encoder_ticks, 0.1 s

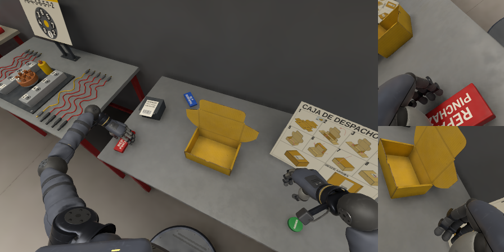R joints 53 68 -26 116 90 -84 1, 470 -290 1053, 0 0 -100, 76 64 0, 27, tips 15 25 124, 21 68 126, 4 67 125, -13 68 121, -28 70 109. L joints 39 68 -38 61 110 -91 -101, 455 512 825, 0 0 -100, -8 100 0, 83, tips 15 3 124, 21 -96 125, 4 -96 125, -12 -97 122, -27 -94 107. Torso joints 653. Base. Camera 196 -112 1702, 46 31 -83, 45 -89 -8
2650,2822,1747,3372,3069,1090,2056,27,15,25,124,21,68,126,4,67,125,-13,68,121,-28,70,109,2489,2818,1614,2746,3302,1012,901,83,15,3,124,21,-96,125,4,-96,125,-12,-97,122,-27,-94,107,653,0,0,2048

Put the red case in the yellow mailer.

2649,2822,1747,3372,3069,1090,2056,27,15,26,124,21,68,126,4,67,125,-13,68,121,-28,70,109,2482,2812,1614,2737,3298,1019,891,83,15,3,124,21,-96,125,4,-96,125,-12,-97,122,-28,-97,106,653,0,0,2048
